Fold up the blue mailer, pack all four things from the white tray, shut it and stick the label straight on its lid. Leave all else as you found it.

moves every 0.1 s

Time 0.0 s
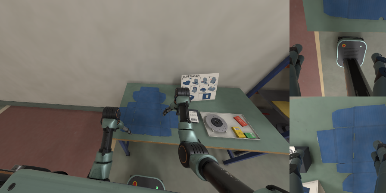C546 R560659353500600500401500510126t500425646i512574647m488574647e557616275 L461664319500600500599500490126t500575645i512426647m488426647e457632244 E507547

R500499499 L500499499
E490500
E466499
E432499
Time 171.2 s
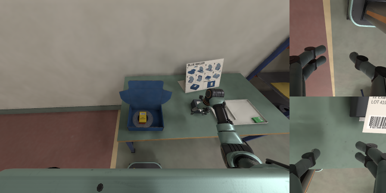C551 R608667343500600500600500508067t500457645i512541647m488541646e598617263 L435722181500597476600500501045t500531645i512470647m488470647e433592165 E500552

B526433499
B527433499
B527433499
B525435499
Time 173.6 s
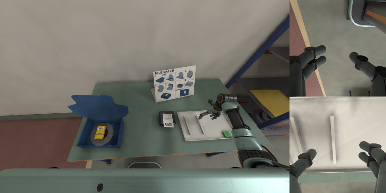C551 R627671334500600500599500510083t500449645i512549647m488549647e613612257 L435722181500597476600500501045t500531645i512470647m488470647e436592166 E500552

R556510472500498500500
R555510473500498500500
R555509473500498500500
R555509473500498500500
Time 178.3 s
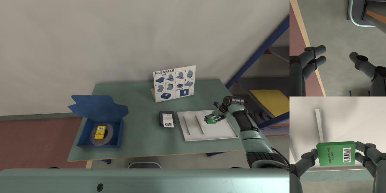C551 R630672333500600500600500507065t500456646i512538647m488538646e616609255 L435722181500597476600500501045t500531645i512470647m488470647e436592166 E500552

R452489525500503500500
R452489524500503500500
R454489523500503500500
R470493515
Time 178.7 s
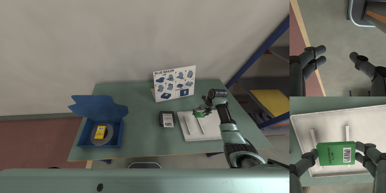C551 R610667343500600500600500502065t500456646i512538647m488538646e602616265 L435722181500597476600500501045t500531645i512470647m488470647e436592166 E500552

R489497505
hold
hold
hold
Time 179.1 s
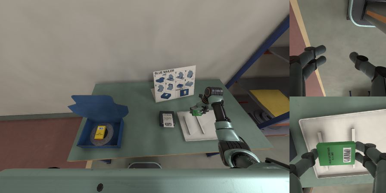C551 R607667345500600500600500502065t500456646i512538647m488538646e600616266 L435722181500597476600500501045t500531645i512470647m488470647e436592166 E500552

hold
hold
R500500499
hold
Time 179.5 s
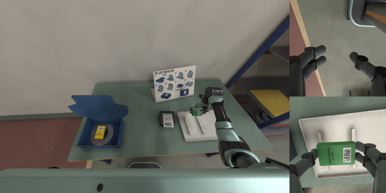C551 R607667345500600500600500502065t500456646i512538647m488538646e600616266 L435722181500597476600500501045t500531645i512470647m488470647e436592166 E500552

hold
hold
B499502500
B497506500
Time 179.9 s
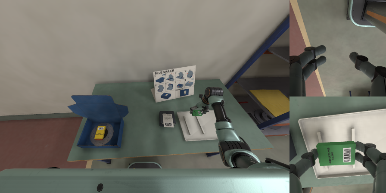C551 R607667345500600500600500502065t500456646i512538647m488538646e600616266 L435722181500597476600500501045t500531645i512470647m488470647e436592166 E500552

B494513500
B490521500
B487528501
B484534501
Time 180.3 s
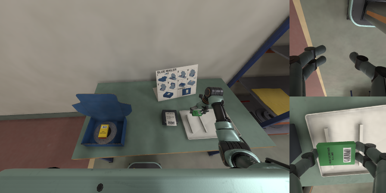C551 R606667344499600500600501502065t500456646i512538647m488538646e599616265 L434722180500597476600501501045t500531645i512470647m488470647e435592166 E500552

B481540501
B478546501
B476551501
B475554501
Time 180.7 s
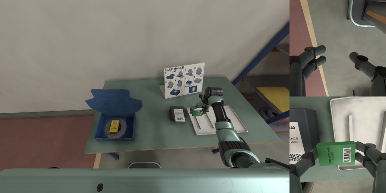C551 R607667344500600500600500502065t500456646i512538647m488538646e597616265 L435722181500597476600501501045t500531645i512470647m488470647e433592165 E500552

B472559501
B471561501
B470565501
B470564501
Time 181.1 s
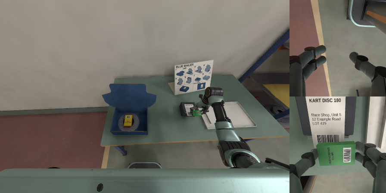C551 R607667345500600500600500502065t500456646i512538647m488538646e600616266 L435722181500597476600501501045t500531645i512470647m488470647e436592166 E500552

B470564502
B469565502
B470562501
B471561501
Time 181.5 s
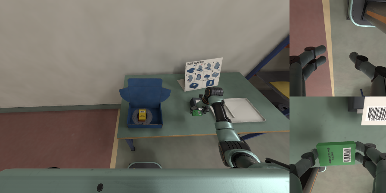C551 R607667345500600500600500502065t500456646i512538647m488538646e600616266 L435722181500597476600500501045t500531645i512470647m488470647e436592166 E500552

B474557501
B475554501
B476549501
B479544501
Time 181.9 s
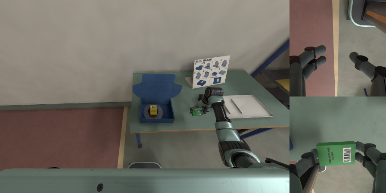C551 R607667345500600500600500502065t500456646i512538647m488538646e598616265 L435722181500597476600500501045t500531645i512470647m488470647e434592165 E500552

B482538501
B485532501
B489524500
B492517500
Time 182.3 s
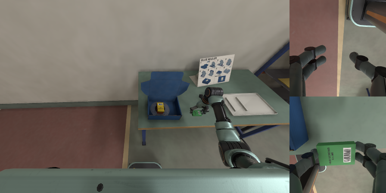C551 R608666345500600500600500502065t500456646i512538647m488538646e601616267 L436723181500597476600500501045t500531645i512470647m488470647e437592167 E500552

B495510500
hold
hold
hold
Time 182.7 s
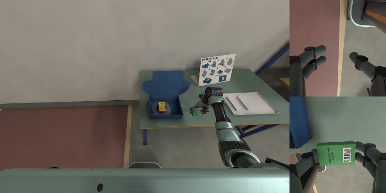C551 R607667345500600500600500502065t500456646i512538647m488538646e600616266 L435722181500597476600500501045t500531645i512470647m488470647e436592167 E500552

hold
hold
hold
R477498508
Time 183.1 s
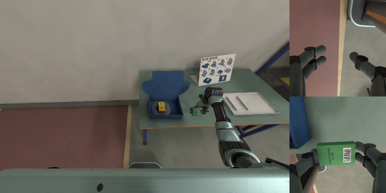C551 R607667345500600500600500502065t500456646i512538647m488538646e600616266 L435722181500597476600500501045t500531645i512470647m488470647e436592166 E500552

R456499518
R444499523
R445498522500501499500
R445498522
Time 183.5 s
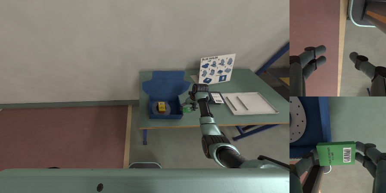C551 R586667353500600500600500501065t500456646i512538647m488538646e583619274 L435722181500597476600500501045t500531645i512470647m488470647e436592166 E500552

R447498521
R447499521
R447499521
R447498521
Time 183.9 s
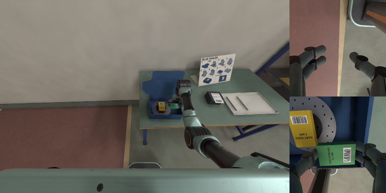C551 R563667362500600500600500501065t500456646i512538647m488538646e564615283 L435722181500597476600500501045t500531645i512470647m488470647e436592166 E500552

R448499520501501500500
R455507517
R465516513
R481522508
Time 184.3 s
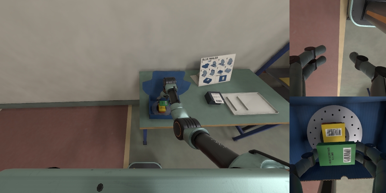C551 R544670369501600500600499500065t500456646i512538647m488538646e553608291 L435722181500597476600500501045t500531645i512470647m488470647e437592166 E500552

R495524502
R501522499
R501517499
R501509499
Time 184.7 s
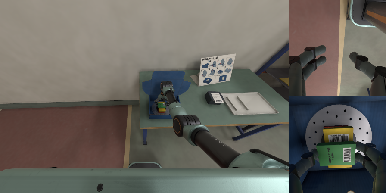C551 R542680370501600500600499500065t500456646i512538647m488538646e553606293 L435722181500597476600500501045t500531645i512470647m488470647e436592166 E500552

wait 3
Rt500510499i500492499m500493499
Rt500503500i500497500m500497500
Rt500499500i500501500m500501500
Rt500498500i500502500m500502500
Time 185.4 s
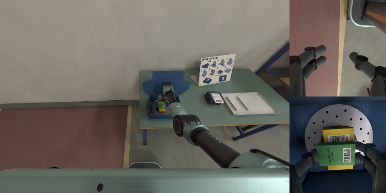C551 R542680370500600500600500500066t500455646i512539647m488539646e553606293 L435722181500597476600500501045t500531645i512470647m488470647e437592166 E500552

Rt500497500i500504500m500504500
Rt500496500i500505500m500505500
Rt500495500i500507500m500507500
Rt500499500
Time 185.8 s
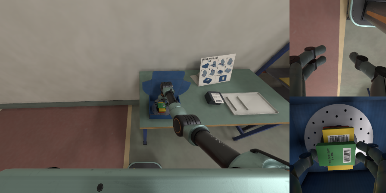C551 R542681370500600500600500500076t500451646i512544647m488544646e553606293 L435722181500597476600500501045t500531645i512470647m488470647e437592166 E500552

hold
hold
R500494500
R500472500
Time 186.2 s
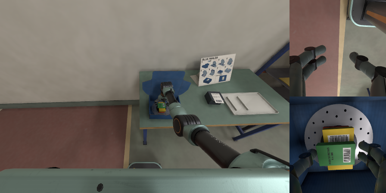C551 R543680370500600500600500500079t500451646i512547647m488547646e553606293 L435722181500597476600500501045t500531645i512470647m488470647e437592166 E500552

R500453499
R500465498
R500486498
R500498499499500500500
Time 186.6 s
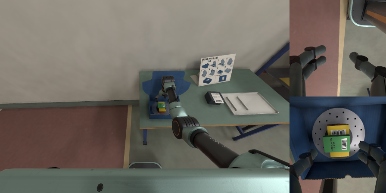C551 R543667370500600501600500500079t500451646i512547647m488547646e552608291 L435722181500597476600500501045t500531645i512470647m488470647e437592166 E500552

hold
hold
hold
hold
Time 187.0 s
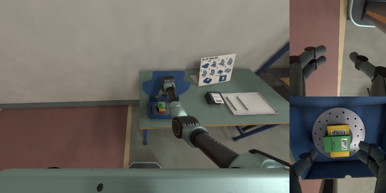C551 R542667370500600500600500500079t500451646i512547647m488547646e552607291 L435722181500597476600500501045t500531645i512470647m488470647e437592166 E500552

R501499499
R502499499
hold
hold
hold
